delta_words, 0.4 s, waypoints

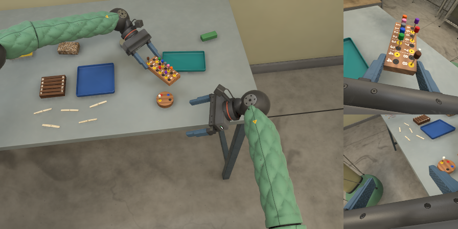R 46 879 530, -86 50 11, 12 0 99, 110. L -102 958 843, 62 49 -62, -71 0 -71, 60. Camera 1074, -2 85 53, 100 2 0

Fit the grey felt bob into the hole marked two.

R up 1 away 1 tipaway 0 L right 53 down 20 away 60 ccw 29 close 10
